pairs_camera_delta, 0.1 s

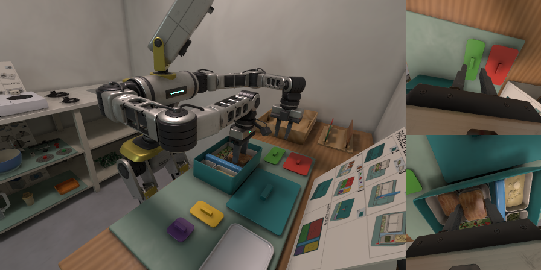R 136 77 692, -4 90 44, -60 33 -73, 52. L 333 -2 793, -4 89 45, 79 30 -53, 30. Base. Camera 449, 4 -90 -44

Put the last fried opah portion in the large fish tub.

R: position x=-3 y=+16 z=+6 rotation rx=+0.0 ry=+0.0 rz=-0.1 grip=-6 | L: position x=+0 y=+0 z=+0 | base forward=+0 left=+0 turn_left=+0.0
